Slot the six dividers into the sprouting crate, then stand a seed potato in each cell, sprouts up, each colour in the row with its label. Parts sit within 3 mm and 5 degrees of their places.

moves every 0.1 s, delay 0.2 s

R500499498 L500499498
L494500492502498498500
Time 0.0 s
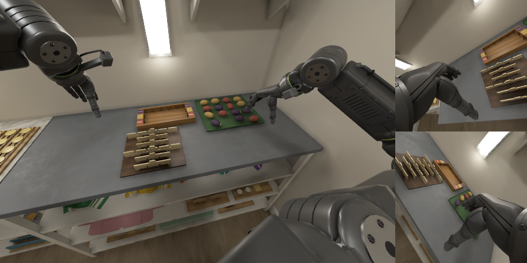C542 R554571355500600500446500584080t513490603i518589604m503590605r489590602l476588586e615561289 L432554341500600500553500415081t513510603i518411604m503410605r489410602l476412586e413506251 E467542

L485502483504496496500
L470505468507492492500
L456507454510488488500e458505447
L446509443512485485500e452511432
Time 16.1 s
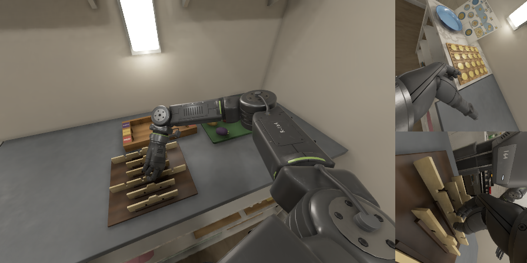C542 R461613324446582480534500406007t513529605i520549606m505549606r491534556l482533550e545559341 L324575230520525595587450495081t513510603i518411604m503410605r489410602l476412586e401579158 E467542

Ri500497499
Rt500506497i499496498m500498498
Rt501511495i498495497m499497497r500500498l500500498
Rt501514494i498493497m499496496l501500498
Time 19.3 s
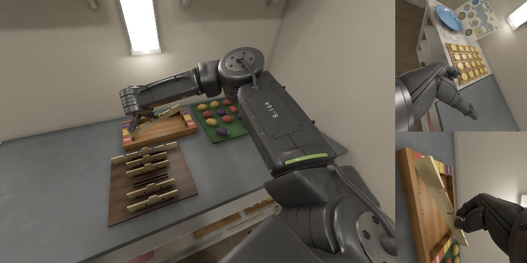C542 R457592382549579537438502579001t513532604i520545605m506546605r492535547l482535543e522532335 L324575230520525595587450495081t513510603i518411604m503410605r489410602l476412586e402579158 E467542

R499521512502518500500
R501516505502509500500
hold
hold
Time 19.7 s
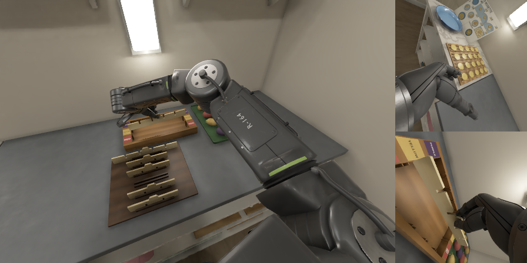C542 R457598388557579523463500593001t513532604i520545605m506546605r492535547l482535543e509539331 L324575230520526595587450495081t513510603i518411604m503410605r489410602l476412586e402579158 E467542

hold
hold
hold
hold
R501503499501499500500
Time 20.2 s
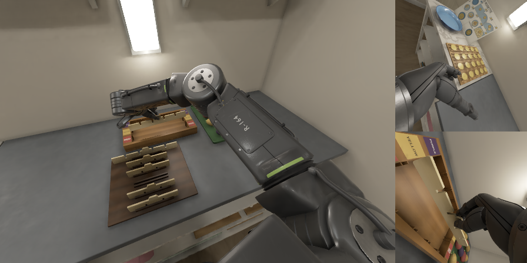C542 R457599388558578523463499593001t513532604i520545605m506546605r492535547l482535543e509540331 L324575230520525595587450495081t513510603i518411604m503410605r489410602l476412586e402579158 E467542

R501507499
R501509499502499501500
R501509499502499501500
R501507500
R502505500
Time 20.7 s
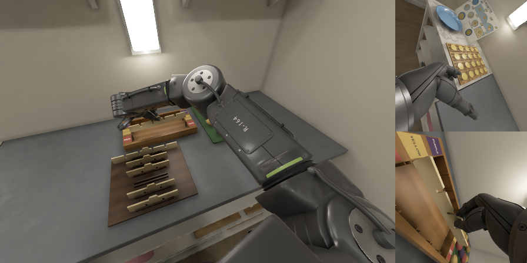C542 R457601388557578526462497592001t513532604i520545605m506546605r492535547l482535543e509541331 L324575230520525595587450495081t513510603i518411604m503410605r489410602l476412586e402579158 E467542

R502504499
R502504499
R501505499
R501506500
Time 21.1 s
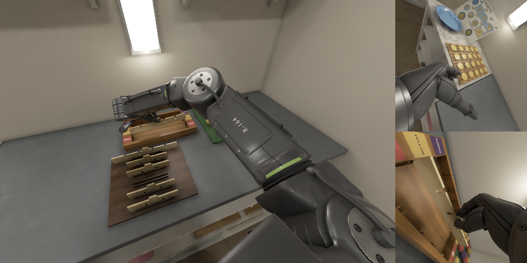C542 R457603388557578526462497592001t513532604i520545605m506546605r492535547l482535543e509542332 L324575230520525595587450495081t513510603i518411604m503410605r489410602l476412586e402579158 E467542

hold
hold
hold
Rt502511496m499494497r500501500
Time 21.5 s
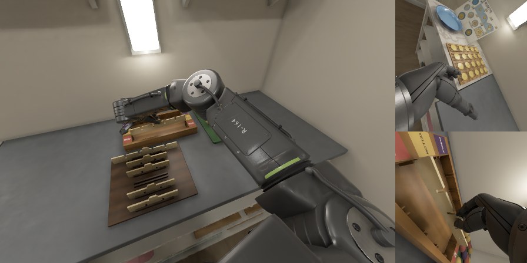C542 R457605388557578526462497592001t513532604i520545605m506546605r492535547l482535543e508543332 L324575230520525595587450495081t513510603i518411604m503410605r489410602l476412586e402579158 E467542

hold
hold
R501500499
R501501498501500501500
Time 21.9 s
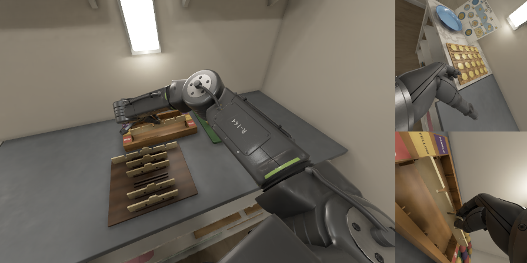C542 R457605388557578526462497592001t513532604i520545605m505546605r492536547l482535543e508543332 L324575230520525595587450495081t513510603i518411604m503410605r489410602l476412586e402579158 E467542

R501503498501500502500
R501504499
R502506499499500502500
R502506500499500502500
R502507500499500502500
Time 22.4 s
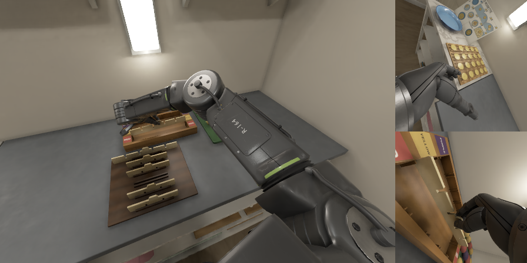C542 R456606388556579527462496592001t512532604i520545605m505546605r492536547l482535543e509543332 L324575230520525595587450495081t513510603i518411604m503410605r489410602l476412586e402579158 E467542

R502507500
R502507499500500502500
R502506500
R502506500
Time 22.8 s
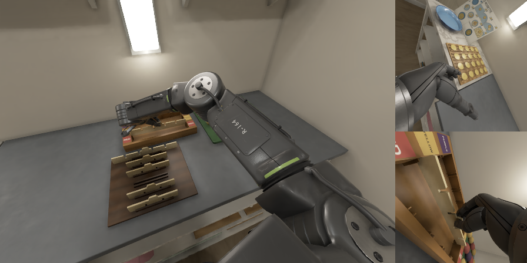C542 R457609388554580526462496592001t512532604i520545605m505546605r492536547l482535543e509545332 L324575230520525595587450495081t513510603i518411604m503410605r489410602l476412586e402579158 E467542

R502506500499500501500
R502506499
R502507499
R502507500
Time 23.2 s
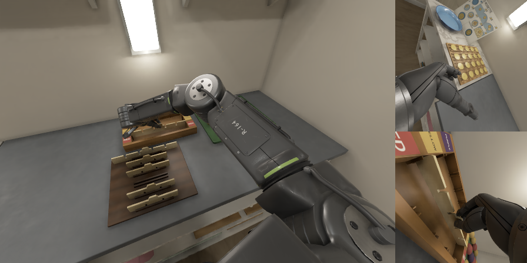C542 R457611388553581526462496592001t513532604i520545605m505546605r492536547l482535543e510546333 L324575230520525595587450495081t513510603i518411604m503410605r489410602l476412586e402579158 E467542

R502506500
hold
hold
hold
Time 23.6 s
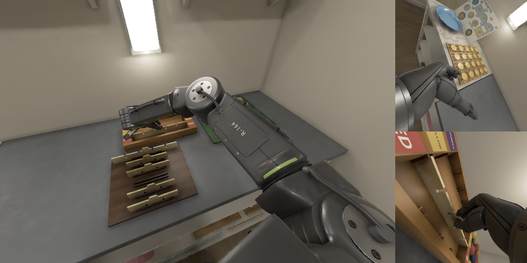C542 R457613388553581525462496592000t512532604i520545605m505545605r492536547l482535543e510547333 L324575230520525595587450495081t513510603i518411604m503410605r489410602l476412586e402579158 E467542

R501500500
hold
R502500500
hold
hold
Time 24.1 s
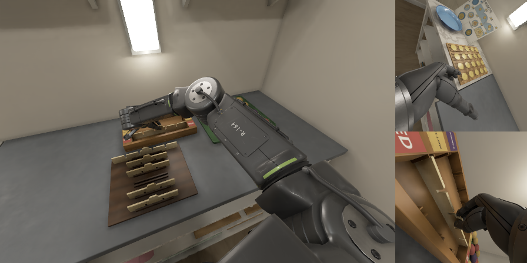C542 R457613388553581525462496592000t512532604i520545605m505545605r492536547l482535543e509547333 L324575230520525595587450495081t513510603i518411604m503410605r489410602l476412586e402579158 E467542

hold
Rt502508497i499496498m500496498
Rt500502500i500499500m500499500
Rt500499500i500501500m500501500
Rt500499500i500501500m500502500
Rt500498500i500502500m500502500
Rt500498500i500503500m500503500
Rt500494500i500508500m500507500r500500501l500500501
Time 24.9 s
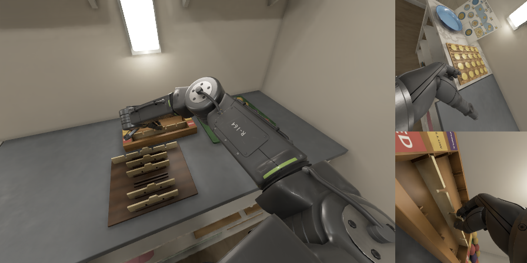C542 R457613388553581525462496592004t512530605i520547606m505547605r492536547l482535543e510547333 L324575230520525595587450495081t513510603i518411604m503410605r489410602l476412586e402579158 E467542

Rt500493500i500509500m500508500r500499504l501497503
Rr500499503l500499503
Ri500503500r500499505l501498503
Rt501499500r500500503l500500504
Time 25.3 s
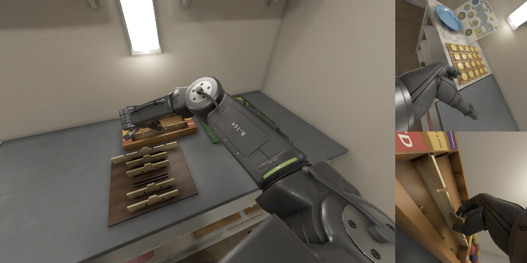C542 R457613388553581525462496592019t512523605i520556606m505555605r492535550l482533545e510547333 L324575230520525595587450495081t513510603i518411604m503410605r489410602l476412586e402579158 E467542

Rr500500503
R501498499
R501497499r500500501l500500501
R501493499r500499501
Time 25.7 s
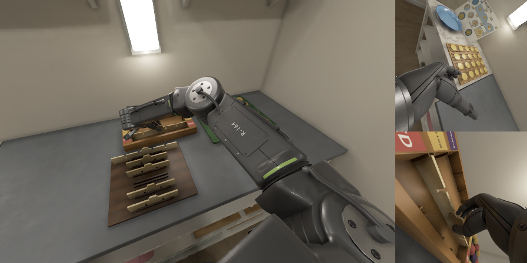C542 R457613388553581525462496592021t513522605i520556606m505556605r492535554l482533549e510547333 L324575230520525595587450495081t513510603i518411604m503410605r489410602l476412586e402579158 E467542

R502484499l501500501
R501473495500501502500
R498464481497501506500r500500501e510472500
R494461463495501510500e511458496
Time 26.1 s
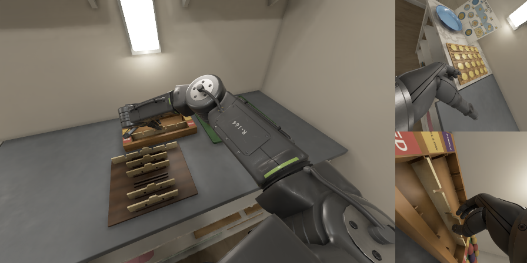C542 R457607387552582525462495593021t513522605i520556606m505556605r492534555l482533550e511545333 L324575230520525595587450495081t513510603i518411604m503410605r489410602l476412586e402579158 E467542

R492469445492501514500e511453493
R490481434490501517500e509455490
R490494430489502519500e507466491
R491504436489502517500e505480494
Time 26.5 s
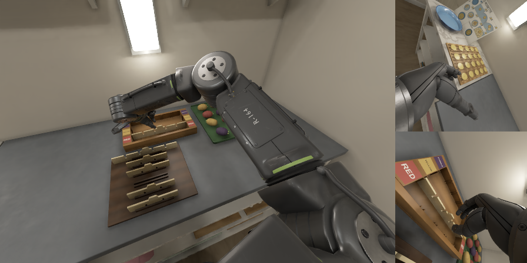C542 R453599372540590519463496593021t513522605i520556606m505556605r492534556l482533550e515530332 L324575230520525595587450495081t513510603i518411604m503410605r489410602l476412586e402579158 E467542

R494515454492502512500
R497521473495501507500
R499518488
hold
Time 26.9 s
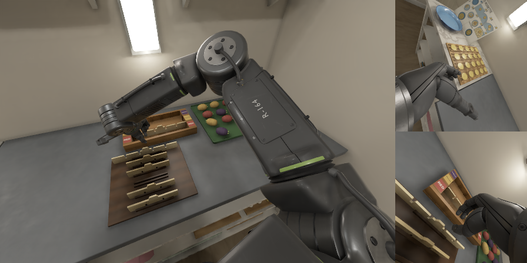C542 R450602355525596511465499594021t513522605i520556606m505556605r492534556l482533550e516526331 L324575230520525595587450495081t513510603i518411604m503410605r489410602l476412586e401579159 E467542

hold
hold
hold
hold
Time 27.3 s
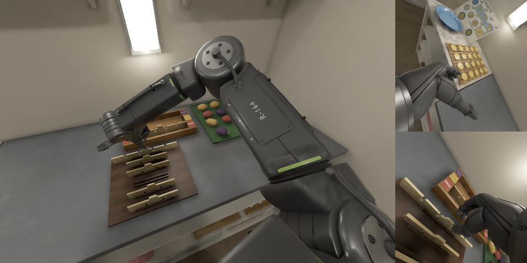C542 R450605353524597510465499594021t513522605i520556606m505556605r492534556l482533550e516527331 L324575230520525595587450495081t513510603i518411604m503410605r489410602l476412586e402579158 E467542

hold
R500508499
R499517498
R499522498
R499521499
R500514499
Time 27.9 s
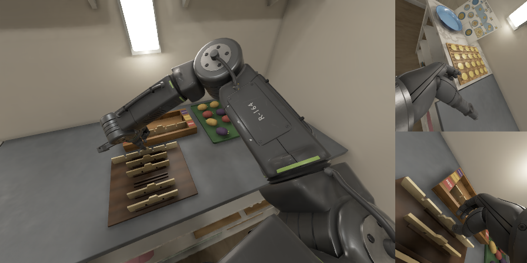C542 R449609353524597509465500594021t513522605i520556606m505556605r492534556l482533550e514530331 L324575230520525595587450495081t513510603i518411604m503410605r489410602l476412586e402579158 E467542

hold
hold
hold
hold
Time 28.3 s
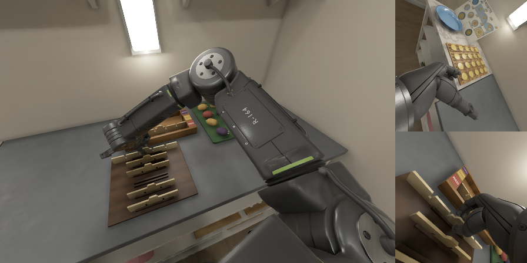C542 R449613353524597509465500594021t513522605i520556606m505556605r492534556l482533550e513532331 L324575230520525595587450495081t513510603i518411604m503410605r489410602l476412586e402579158 E467542

Rt500505500i500494500m500495500
hold
Rt500505500i500494500m500495500
Rt500505500i500494500m500495500
Rt500505500i500494500m500495500
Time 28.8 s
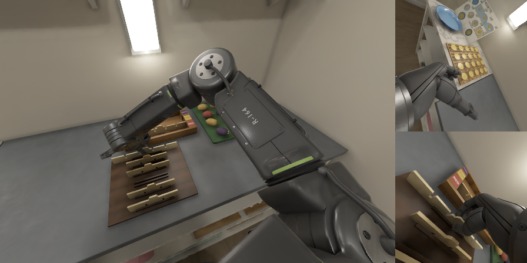C542 R449613353524597509465500594011t513527605i520551606m505551605r492534556l482533550e513532331 L324575230520525595587450495081t513510603i518411604m503410605r489410602l476412586e402579158 E467542

Rt500505500i500493500m500495500
Rt500505500m500495500
Rt500501500i499497499
Rt500506498i499495498m500499499r500500499
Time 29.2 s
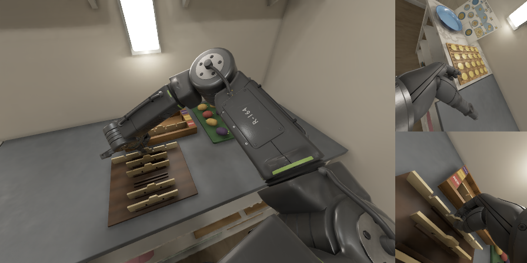C542 R449613353524597509465500594003t513531605i521546607m505546606r492534556l482533550e513532331 L324575230520525595587450495081t513510603i518411604m503410605r489410602l476412586e402579158 E467542

Rt501512495i498494497m500497497r500500497l500500498
Rt501516494
Rm500497498l500500498
R502496500t501514495i499495498r500500498l500500498
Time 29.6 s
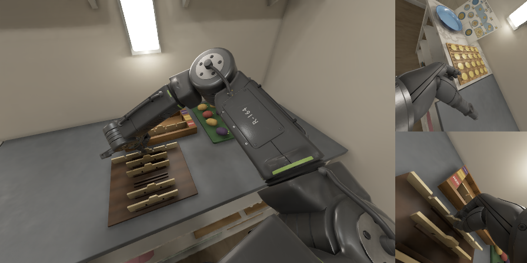C542 R449613353524597509465500594001t513531605i520543606m505544604r492534553l482533548e513532331 L324575230520525595587450495081t513510603i518411604m503410605r489410602l476412586e402579158 E467542

R502489500r500500498
R502478500r500500498l501500498e504486497
R502465499e506479495
R502455508r500500498l500500498
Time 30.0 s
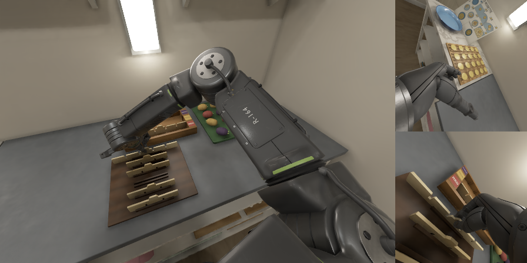C542 R449610353524597509465499594001t513531605i520543606m506544604r492534551l482533546e514530331 L324575230520525595587450495081t513510603i518411604m503410605r489410602l476412586e402579158 E467542

R503452524500500499500
R504459544
R506472561500500498500t504513495i499497498m499495497r500501498l500501499
R507484570501499498500e501511505
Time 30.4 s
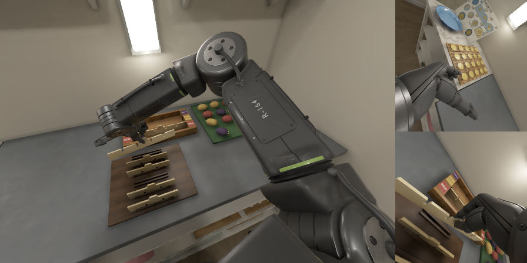C542 R449595360525596509465500594000t511531605i520542605m506546605r492534549l482533545e518524331 L324575230520525595587450495081t513510603i518411604m503410605r489410602l476412586e402579159 E467542

R508492575502499498500
R507498574502499498500
R507504571502499498500m500496498r499501499l500501499
R506513558
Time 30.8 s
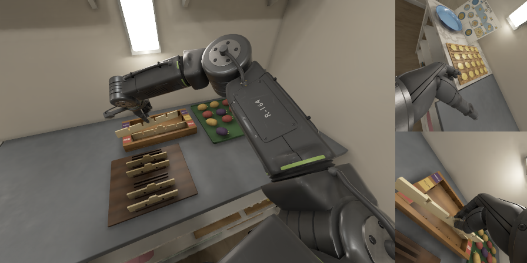C542 R451591384528596510465501594000t512531604i520542606m505545604r492535548l482534544e517530332 L324575230520525595587450495081t513510603i518411604m503410605r489410602l476412586e402579158 E467542

R505522538502499499500e486538503
R504523519
hold
R502507501
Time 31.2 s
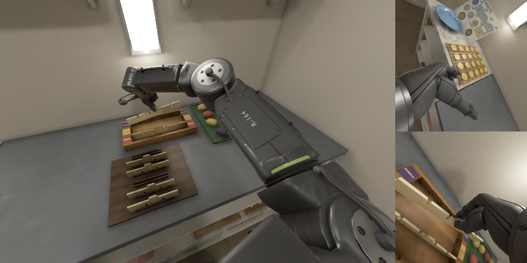C542 R453597399529595510464501593000t512531604i520542606m506545604r491536547l482535543e513541333 L324575229520526595587450495081t513510603i518411604m503410605r489410602l476412586e402579158 E467542

hold
hold
hold
hold
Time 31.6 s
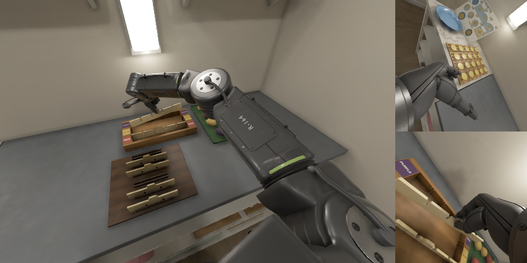C542 R453599400529595511464500593000t512531604i520542606m506545604r491536547l482535543e513543334 L324575229520525595587450495081t513510603i518411604m503410605r489410602l476412586e402579158 E467542

Rt505514495m499495498r500501500
hold
hold
R500493500501504501500
R499487500502509502500
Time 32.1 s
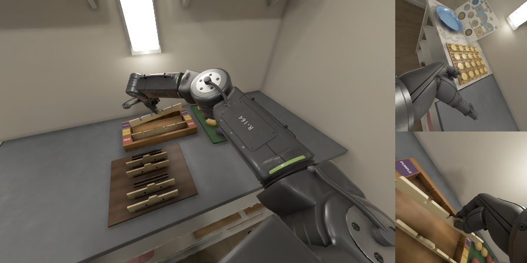C542 R453599400529595511464500593000t513531604i520543606m505545604r491536547l482535543e513543334 L324575230520525595587450495081t513510603i518411604m503410605r489410602l476412586e402579158 E467542

R498487500503513502500
R498493500503514502500
R499504500502510501500
R500512500
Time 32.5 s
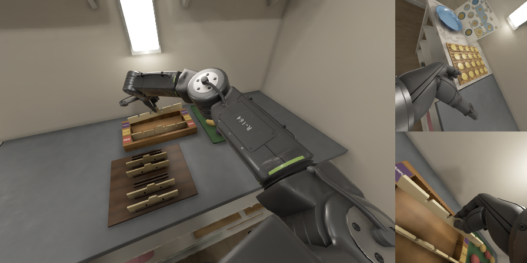C542 R452595400528595511473497596000t513531604i520543606m505545604r491536547l482535543e509543332 L324575230520525595587450495081t513510603i518411604m503410605r489410602l476412586e402579158 E467542

R501512500
hold
hold
hold
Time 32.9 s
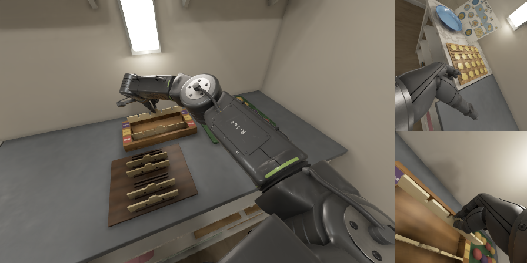C542 R451599400529595510480496598001t513531604i520543606m505545604r491536547l482535543e507546331 L324575230520526595587450495081t513510603i518411604m503410605r489410602l476412586e402579158 E467542

hold
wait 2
R502503499500498500500
R502506498499496500500
R502508498499495500500
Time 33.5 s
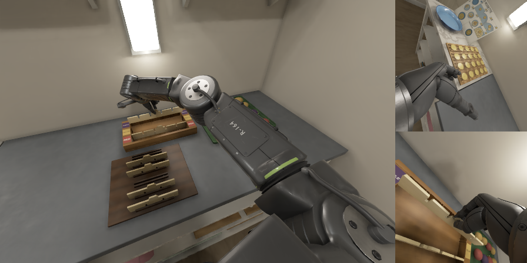C542 R451599400529595510479496598001t513531604i520543606m505545604r491536547l482535543e507546331 L324575230520525595587450495081t513510603i518411604m503410605r489410602l476412586e402579158 E467542

R502508498499495501500
R502506499t503514495i499496498m500496499
R502504499
R501503499500499500500
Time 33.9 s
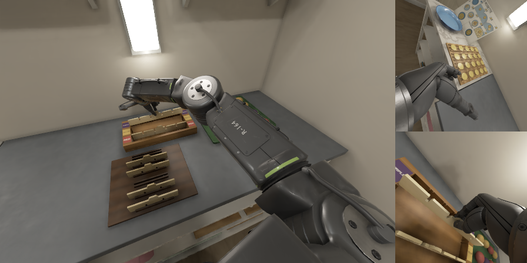C542 R451602400528595511474497597001t513531604i520543606m505545605r491536547l482535543e509546332 L324575230520525595587450495081t513510603i518411604m503410605r489410602l476412586e402579158 E467542

R501504499
R501505499
R502506500
hold
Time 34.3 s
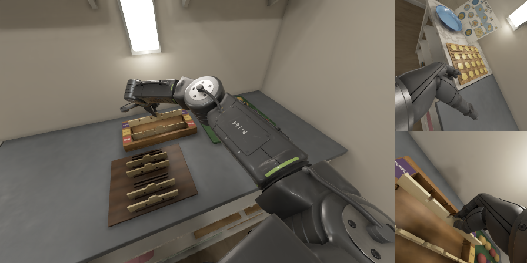C542 R451603400528595511473497596000t513531604i520543606m505545605r491536547l482535543e509547332 L324575230520525595587450495081t513510603i518411604m503410605r489410602l476412586e402579158 E467542

hold
R502500499
hold
hold
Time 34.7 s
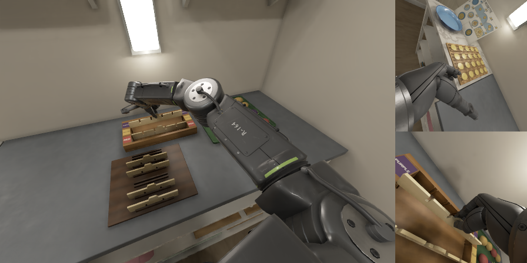C542 R451605400528595511473497596000t513531604i520543606m505545605r491536547l482535543e509548332 L324575230520525595587450495081t513510603i518411604m503410605r489410602l476412586e402579158 E467542

hold
R502500500
R503501500
R503501500
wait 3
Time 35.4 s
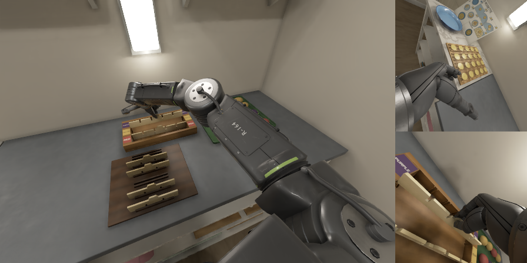C542 R452605400528595511473497596000t513531604i520543606m505545605r491536547l482535543e509548333 L324575230520525595587450495081t513510603i518411604m503410605r489410602l476412586e402579158 E467542

Rt504514495i499497498m499495497
hold
hold
R502494499
R502489499
